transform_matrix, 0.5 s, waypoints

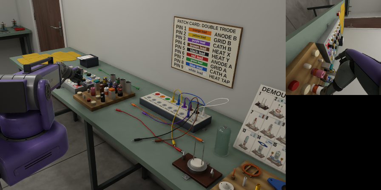R 600 387 115, 69 -33 -64, 44 90 0, 65, tips 15 -10 122, 15 103 119, 6 36 87, -9 31 78, -18 32 70. Base. Camera -275 -760 708, 70 57 -43, 63 -78 1
matrix: -0.574 0.436 0.693 0.600 0.281 0.900 -0.334 0.387 -0.769 0.003 -0.639 0.115; gripper: 0.065; thumb: 0.015 -0.010 0.122; index: 0.015 0.103 0.119; middle: 0.006 0.036 0.087; ring: -0.009 0.031 0.078; little: -0.018 0.032 0.070
base: 0.000 0.000 0.000

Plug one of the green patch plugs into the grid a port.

matrix: -0.578 0.564 0.590 0.629 0.478 0.820 -0.315 0.386 -0.661 0.100 -0.743 0.155; gripper: 0.049; thumb: 0.015 0.002 0.122; index: 0.015 0.092 0.122; ring: -0.009 0.031 0.077; little: -0.018 0.033 0.071
